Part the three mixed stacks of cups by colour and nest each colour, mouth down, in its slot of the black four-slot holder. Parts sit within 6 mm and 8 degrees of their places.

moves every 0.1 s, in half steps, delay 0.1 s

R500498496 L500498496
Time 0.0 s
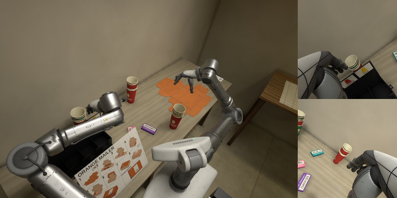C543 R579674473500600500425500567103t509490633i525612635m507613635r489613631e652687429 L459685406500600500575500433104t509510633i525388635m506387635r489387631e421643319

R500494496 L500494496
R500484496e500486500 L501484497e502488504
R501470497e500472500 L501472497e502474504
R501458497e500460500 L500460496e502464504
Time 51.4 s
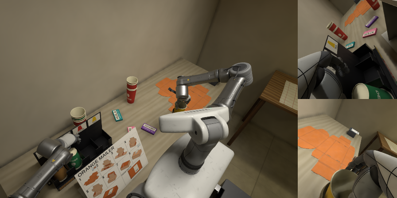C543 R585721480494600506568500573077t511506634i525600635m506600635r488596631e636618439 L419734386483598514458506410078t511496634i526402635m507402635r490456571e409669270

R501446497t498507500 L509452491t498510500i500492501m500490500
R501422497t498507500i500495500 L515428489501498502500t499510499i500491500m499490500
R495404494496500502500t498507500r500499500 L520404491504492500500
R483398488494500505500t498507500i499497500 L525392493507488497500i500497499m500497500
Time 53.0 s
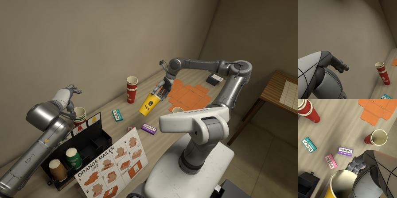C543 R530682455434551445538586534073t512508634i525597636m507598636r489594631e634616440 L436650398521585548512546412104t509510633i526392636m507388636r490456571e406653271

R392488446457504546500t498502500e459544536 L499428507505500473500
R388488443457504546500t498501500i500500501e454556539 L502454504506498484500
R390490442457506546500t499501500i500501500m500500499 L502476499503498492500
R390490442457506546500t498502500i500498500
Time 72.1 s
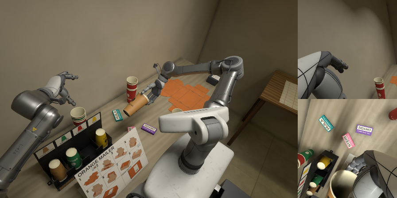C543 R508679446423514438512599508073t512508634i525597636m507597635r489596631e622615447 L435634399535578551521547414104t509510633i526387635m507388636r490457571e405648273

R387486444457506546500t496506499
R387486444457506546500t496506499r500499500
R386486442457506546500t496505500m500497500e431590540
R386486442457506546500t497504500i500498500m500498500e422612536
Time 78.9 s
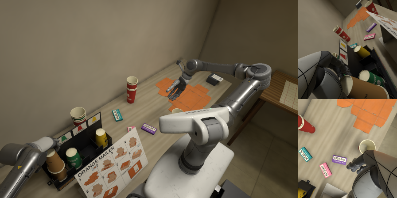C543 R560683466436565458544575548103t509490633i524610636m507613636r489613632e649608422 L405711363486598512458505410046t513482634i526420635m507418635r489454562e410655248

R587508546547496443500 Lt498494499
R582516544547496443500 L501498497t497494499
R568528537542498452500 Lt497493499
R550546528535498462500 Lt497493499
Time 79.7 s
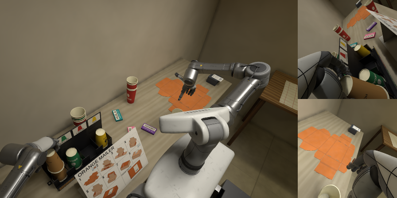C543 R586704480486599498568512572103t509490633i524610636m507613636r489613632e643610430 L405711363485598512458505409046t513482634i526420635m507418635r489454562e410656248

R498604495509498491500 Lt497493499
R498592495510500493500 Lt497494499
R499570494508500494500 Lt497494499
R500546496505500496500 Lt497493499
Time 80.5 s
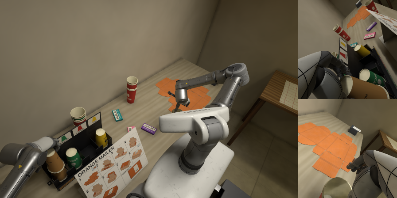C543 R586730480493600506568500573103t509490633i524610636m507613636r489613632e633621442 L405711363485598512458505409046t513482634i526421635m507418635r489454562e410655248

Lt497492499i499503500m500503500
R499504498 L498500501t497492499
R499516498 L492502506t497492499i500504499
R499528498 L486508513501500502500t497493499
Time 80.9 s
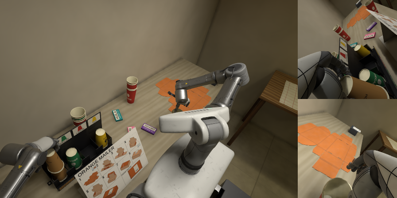C543 R586730480493600506568500573103t509490633i524610636m507613636r489613632e633622442 L405711363485598512458505409046t513481634i526421636m507418636r489454562e410656249

R499538498 L480516520t497493499
R499542498e474524521 L481530517t497492499
R502540499 L489548509501500502500t497492499
R501530497 L496562502t497492499
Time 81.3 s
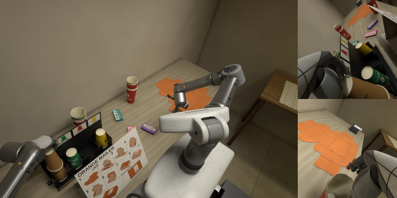C543 R585738480493600506568501573103t509490633i524610636m507613636r489613632e630625445 L401715367485598512458505410046t513482634i526421635m507418636r489454562e410659253

R500522496 L501570497t497492499
R501512497 L500572496t497492499
L500574496t497493499
R501500497 L501572497t497493499
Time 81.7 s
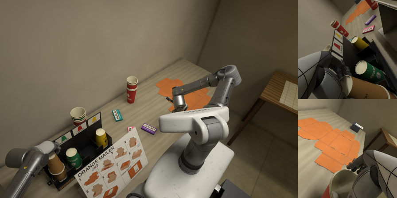C543 R585743481493600506568500573103t509490633i524610636m507613636r489613632e627628447 L400731368484598512458505410046t513481634i526421635m507418636r489454562e412669255

L502572499t497493499
L501564497t497492499
L501550497t497491499
L500532496t497490499i499504500m500504499
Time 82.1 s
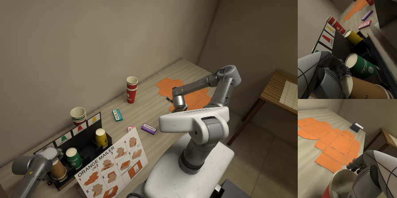C543 R586743481493600506568500573103t509490633i524610636m507613636r489613632e627628447 L400745368484598513458505410049t513484634i527420635m507417636r489454562e414676257

L501522497t497490499
L501514497t497489499
Lt497489498
Lt498489498
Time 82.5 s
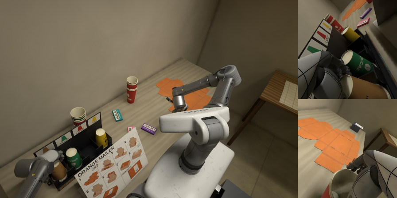C543 R585743481493600506568500573103t509490633i524610636m507613636r489613632e627629447 L401749368484598513458505410052t513485634i527419636m507416636r489454562e414678257

L500498496t498488498
Lt498488499
Rt501505501i500499500m499496500r500496500 Lt499494500i499503500m500503500
R501500497t501509501i500495500m499493500r500493500 L499500498t500501500i500501500m500501500
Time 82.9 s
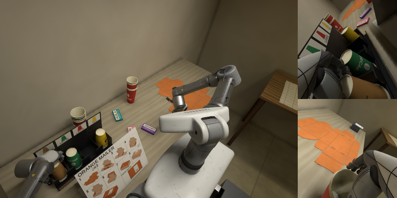C543 R585743481493600506568500573103t509490633i524610636m507613636r489613632e627629447 L400749368484598513458505410052t513486634i527419636m507416636r489454562e414678257

Rt502511501i500493500m500490500r500491500 Li500499500m500499500
Rt502509500i501495499m500490500r500490500
Rt499499500i500506498m500501500r500499500 L501496497t500501500i500499500m500499500
Rt499502501i500505500m500503500 L501494497i500498500m500498500
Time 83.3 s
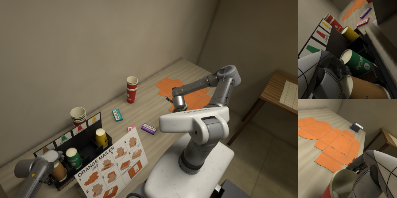C543 R586744481493600506568500573086t510500634i525603636m506602635r489601632e627629447 L400750368484598513458505410055t512488634i527417636m507415636r489454562e414678257

Rt499504501 L501482497t499504500i500495500m500495500
Rt500508500i500495501m500496500r500497500 L501462497t499506500i499489500m500492500r500501504
Rt500507500 L503442497t499508500i499488499m500490499r500501506
Rt500506500 L508428494t499506500i499491499r501502507e488458488
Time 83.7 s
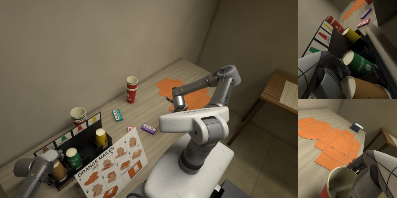C543 R586744481493600506568500573087t511502634i525607636m506604636r489603632e627629447 L400744368484598513458505410068t511493634i526408636m507408636r489455565e413674256

Rt500505500 L510432489t500502500
Rt499505500m500499500 L510444489
Rt499505500i500496500r500499500 L507464492r500500501
R501496497t499506500m500498500 L503482497r500500501
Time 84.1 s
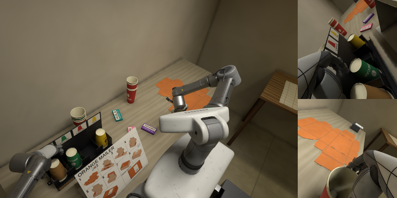C543 R586744481493600506568500573086t511503634i525607636m506603636r489601632e627629447 L402733366484598513458505409078t511496634i526402635m507403635r490457570e412668253

R501490497t499506500r500498500
R501480497t499506501i499496501m500497500
R501464497t499506500i499495501r500498500
R501446497t499506500m500497500
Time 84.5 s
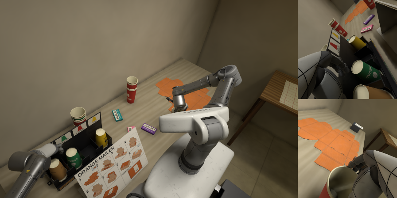C543 R586742481493600506568500573084t511504634i525606636m506602635r489599632e628628446 L402731366484598512458505410078t511496634i526402635m507402635r489457571e412667253

R500442496t499506500 L502498495
R500450496t499506500
R501468497t499506500i500497500
Rt499506500
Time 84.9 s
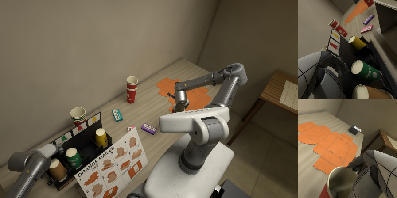C543 R586731480493600506568500573083t511504634i525605636m506601635r489598632e633621442 L402730366484598513458505410078t511496634i526402635m507402635r489457571e412667252

R500496500t499506501
Rt499507500i500495501m501497500
Rt499507500r500498500
R500490496t499507500 L503492497t500503500i500497500m500496500
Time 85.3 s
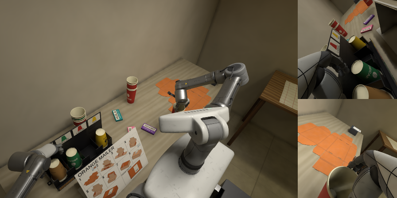C543 R586730481493600506568500573082t511504634i525605635m506601635r489598632e633621442 L402731366484598512458505410078t511496634i526402635m507402635r489457571e412667253

R500478496t498507500m500497500 L506478493t499507500i500493500m500493500
R501456497t498507500 L511454491502498499500t499509500i500491500m500490500
R501430497t498507500 L517428490502496499500t498510499i500491500m500490500
R495408494498500501500t498507500 L526404495504492498500t499507499i499496501m500492500
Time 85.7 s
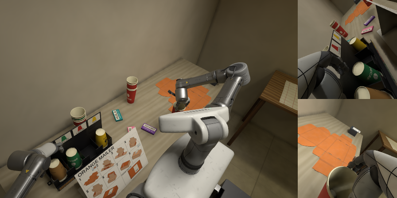C543 R585726481493600506568500573081t511505634i525604636m507601635r489597632e635619440 L403726365484598513458505409092t510503634i526395635m507395635r489457571e411665251

R487398491495500504500t498506500 L533388505507486497500i500496500
R468406484485500511500t498506500 L540384521512478492500
R447424476476502520500t498506500 L546386538515472489500
R424446469467502528500t498506500 L547390551518468487500
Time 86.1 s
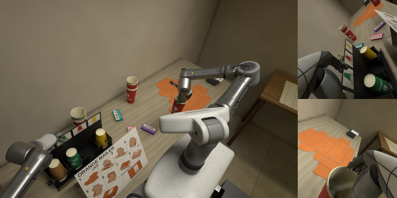C543 R582706479490599501568506573081t511505634i525604636m507601635r489597632e641612433 L410704367485598516468511406104t509510633i526389635m507387635r489457571e411657248

R407462461459502536500t498507500 L546390554522468486500
R398472454455504540500t498507500i499497500 L545388550522472481500
R395474453456504542500t498506500 L541384547523478478500
R394476451456504542500t498506500 L535382543523484474500
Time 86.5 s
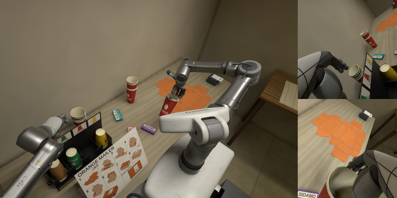C543 R563697470467591476564540565081t511505634i525604636m507600635r489596632e639611434 L420681378491596527491526404104t509510633i526389635m507387635r489457571e409657255

R394476451456504542500t498506500 L528380538523490468500
R393476450456504544500t498506500i500496501 L523380536521496464500
R393478450456504544500t498506500 L518378534519498460500
R393480450456504544500t498506500e466524531 L516384530519500460500
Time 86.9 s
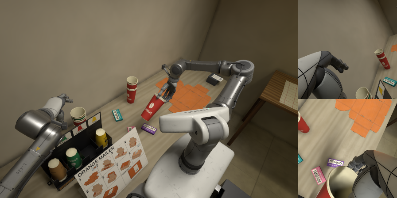C543 R537690459439562450545578543081t511505634i525604635m507601635r489596632e633616440 L428653389512590542508541409104t509510633i526389635m507387635r489457571e406652266

R393480448456504544500t498506500e460526533 L514394526516502464500
R393480448457504546500t498506500 L512418521513500470500
R392482446457504546500t498506500 L510442513509500481500
R392484446456506544500t498506500 L507470506504498489500
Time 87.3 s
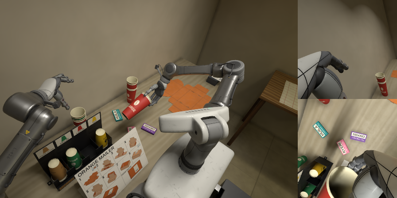C543 R514684448425523438518597515081t511505634i525604636m507600635r489596632e625623447 L431633395533580550519546413104t509510633i526389635m507387635r489457571e406649272

R391484444456506544500t498506500 L504486500
R390484442459506545500t498506500 L501498497502500499500
R388484443459506545500t497506500e437608531
R388484441459506545500t497506500e428626526 Le500498496
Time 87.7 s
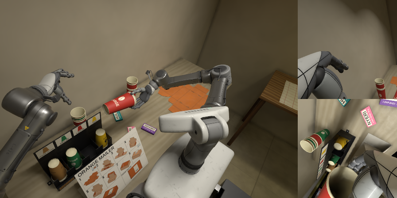C543 R491678438423480440486598486081t511505634i525604636m507600635r489596632e615640454 L432630396535578551521547414104t509510633i526389635m507387635r489457571e405649273

R387484440457506546500t497506500e423648513
R395484443460506542500t497506500
R406486448465506538500t497506500
R425488457474504530500t497506500
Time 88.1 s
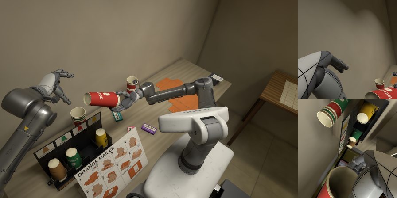C543 R468673428434442452457581461080t511505634i525604636m507600635r489596632e599669455 L432630396535578551521547414104t509510633i526389635m507387635r489457571e405648272

R450494468480504520500t497506500
R472498482490504511500t497506500
R491500491495502504500t497506500
R500498496t498507500m500497499
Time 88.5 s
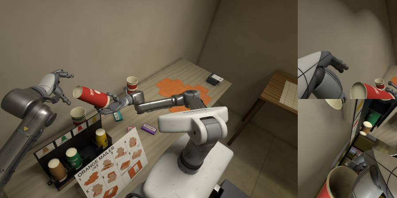C543 R459671423442429460446570454080t511505634i525604636m507600635r489596632e592681452 L432630396535578551521547414104t509510633i526389635m507387635r489457571e405648272

Rt498507500
Rt498507500m500497500 L501498497
Rt498507500
Rt498506500 L502500499t501496501i499500500m500502500
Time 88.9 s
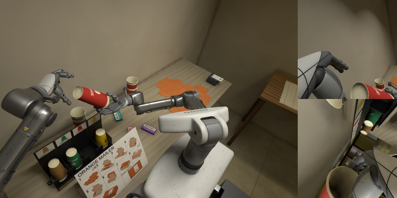C543 R459671423442429461446570453080t511506634i525604636m507600635r489596632e591681452 L432630396535578551521547414104t509510633i526389635m507387635r489457571e405648272

Rt497506500 L506508504t501492501i500503500m500505500
Rt497506500 L510520513500502500500t502490501i500507500m500508500
Rt497506500 L516532521500504500500t502490500i500508499m500510500
Rt497506500 L521540528500504500500t502490500i500506499m500510500
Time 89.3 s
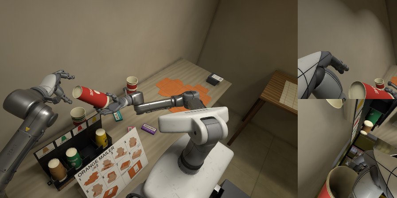C543 R459671423442429461446570453079t511506634i525603636m507600635r489596632e591681452 L433633398536578551520547414089t510500634i525396637m507394635r489457571e406650275

Rt497506500 L523538527500504500500t502490500i500506499m500511500
Rt497506500 L525534521t502490500i500508500m500511500
Rt497506500 L522526514t502490500i500509500m500511500
Rt497506500 L517516508t501492500i500510500m500510500
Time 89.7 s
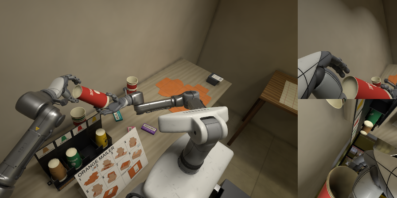C543 R459671423441429461446570453079t511506634i525603636m507599635r489596632e591681452 L437641403537578550518547413064t512488634i525406635m507409635r489457571e406656279

Rt497506500 L510508502t500502500i500510500m499500500
Rt497506500i500495500r500499500 L506504499t500499500i500499500m500501500
Rt497506500 Lt500493499i500497500m500503499r500500497
Rt497506500m501497500 Lt500492499
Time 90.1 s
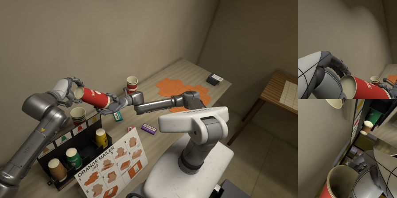C543 R459671423441429461446570453078t511507634i525602635m507599635r489596632e591681452 L439643404537578550518547414059t512487634i525412636m507411636r489457571e407657280

Rt497506500i499497501 L501498497t500492499i500502500m500506499r500500497
Rt497506500 Lt500494500i500503500m500507499r500500497
Rt497507500m500498500 Lt500494500r500500497
Rt497507500 Lt500494500r500500497
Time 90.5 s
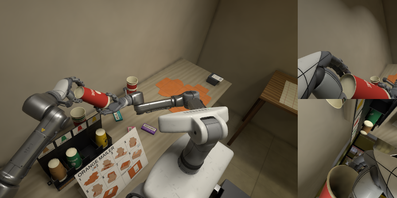C543 R459671423442429461446570453078t511506634i525603636m507599635r489596632e591681452 L439643404537578550518547414057t513485634i525412636m507411635r490457566e406657280

Rt497507500 Lt500493499r500499497
Rt497507500
Rt498505500i500496500m500498500
R499496498497500503500t499502500i500499500m500499500 L502492499499500503500t500493500r500499499
R497492497494500507500t500499500i500501500m500501500 L503482503496500506500
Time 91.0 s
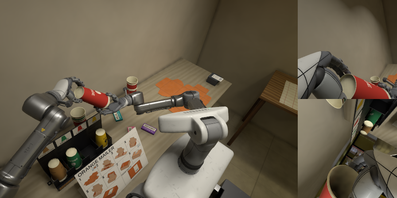C543 R459671423442429461446570453079t511506634i526603635m507599635r489596632e591682451 L439643404537578550518547413057t513485634i525412636m507411635r489456563e406656281

R492486497492500510500r500501500 L506470508492500510500
R488480499489500514500i500501500m500501500r500502500 L508460512489500514500
R486476498486500517500t500499500m500501500 L509452516486500517500
R485474496484500518500t500497500i500502500m500503500r500504500e465538481 L510450517484498518500
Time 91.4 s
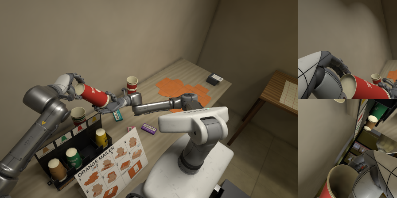C543 R457668423448422466441562449083t511504634i526606635m507601635r489597632e587688448 L439637407530584545514543411057t513485634i525412636m507411635r489455562e406646287

R485474496484500518500t499492500i499502501m500506500r500508500e465536481 L509450516486498517500
R487476495485500516500t499492500i499502501r500508500 L510456513488500517500
R489482494490502511500t499496500i499503500 L507466510491500513500
R493486494494502507500m499500500 L504476505493500508500
